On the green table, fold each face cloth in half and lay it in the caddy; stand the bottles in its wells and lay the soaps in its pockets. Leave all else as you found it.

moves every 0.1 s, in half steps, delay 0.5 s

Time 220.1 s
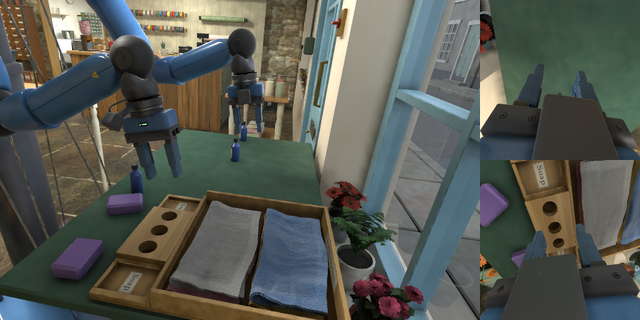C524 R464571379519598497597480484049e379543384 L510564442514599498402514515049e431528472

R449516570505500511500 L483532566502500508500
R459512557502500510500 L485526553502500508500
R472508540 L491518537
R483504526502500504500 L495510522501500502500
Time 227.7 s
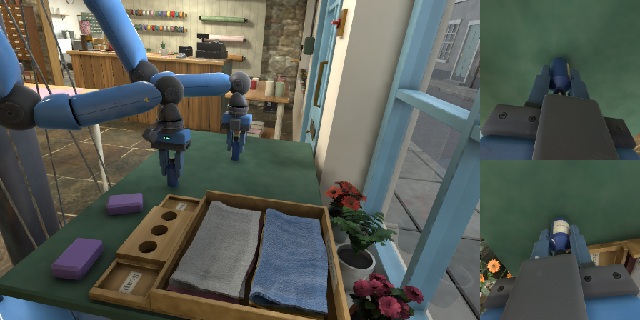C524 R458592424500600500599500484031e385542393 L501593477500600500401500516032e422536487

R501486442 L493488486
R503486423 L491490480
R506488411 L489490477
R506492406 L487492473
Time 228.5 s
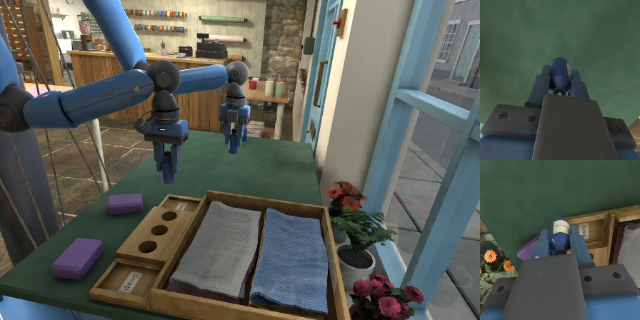C524 R460583404500600501599500484031e384543388 L499586472500600500401500516032e420536485

R505502407 L477494451
R506502409 L477494447
R504502416 L475496443
R503504428 L474496439
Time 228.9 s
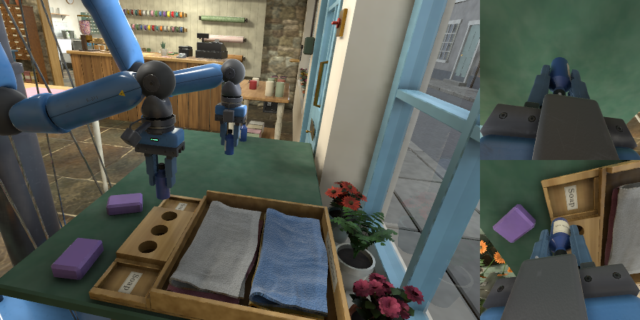C524 R461582387500600501599500484031e383543385 L496584466500600500401500516032e419537484

R501506442 L473496438
R500508458 L469496435
R500510471 L469496435
R499512485 L475498443
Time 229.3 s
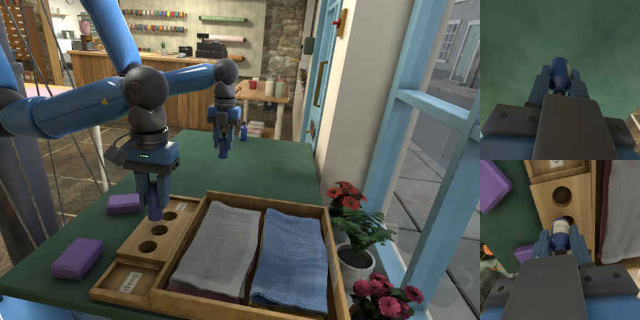C524 R462583367500600501599500484031e386542382 L491583454500600500401500516032e416537480

R500512491 L480498454
R498508496 L486498467
R499504498 L491500480
L494500492
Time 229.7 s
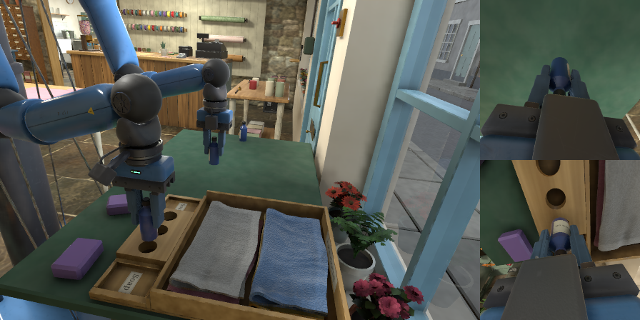C524 R463585355500600500599500484031e388541378 L484583438500600500401500516032e414537475

hold
L500498500
hold
hold
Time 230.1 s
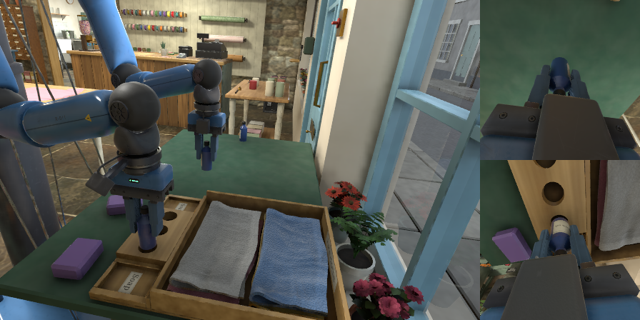C524 R463587353500600500599500484031e388541378 L481583431500600500401500516032e414537472

R498500501
R498504501
R498506501
R498506501
R498508501
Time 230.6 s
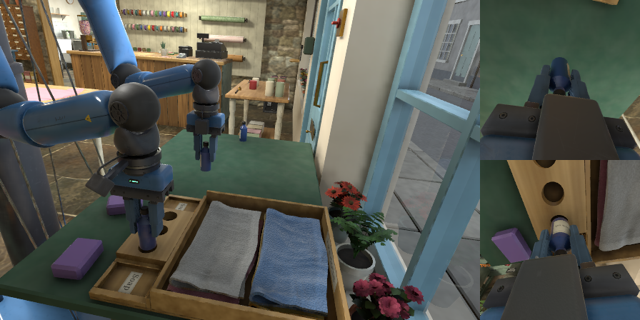C524 R463587353500600500599500484031e388541378 L481583430500600500401500516032e414537472

R500510500
R500514500
R500516500
R498512501
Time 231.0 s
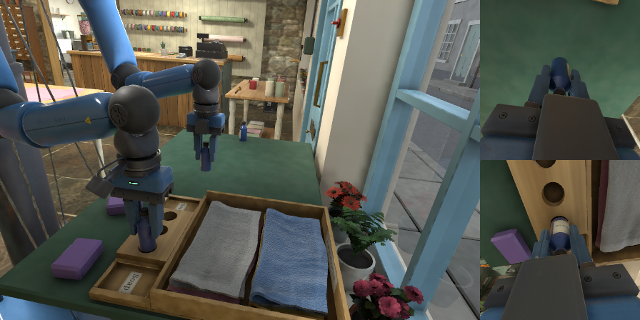C524 R463588353500600500599500484031e388542378 L481583430500600500401500516032e414537472

R500508500
R500506500
R500504500
hold
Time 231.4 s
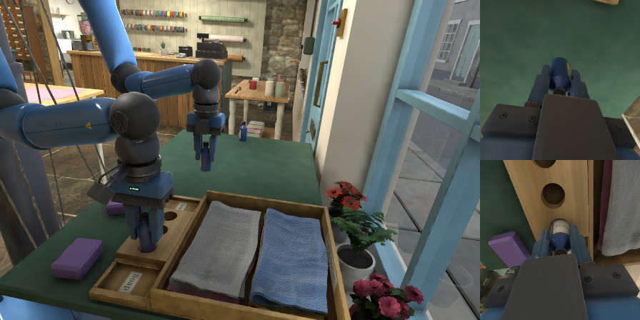C524 R463591353500600500599500484031e387542378 L481583430500600500401500516032e414537472

hold
hold
R500500500
R500502500500500500521
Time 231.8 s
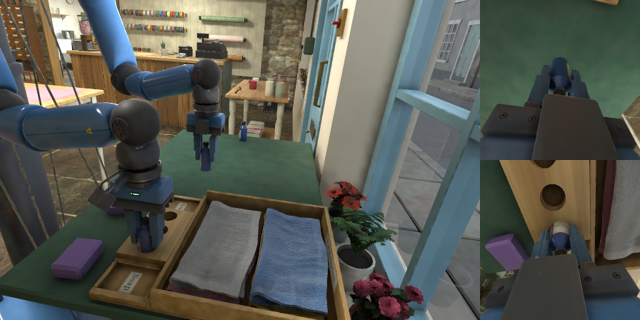C524 R463593353500600500599500484031e387542378 L481583430500600500401500516032e414537472

hold
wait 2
R498500501
hold
hold
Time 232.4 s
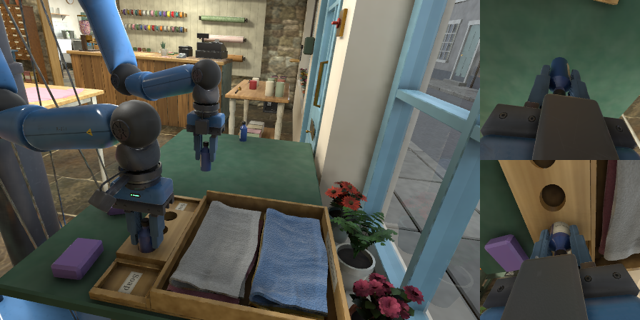C524 R463594353500600500599500484031e387542378 L481583430500600500401500516032e414537472

hold
R500494500
R500488500
R500478500
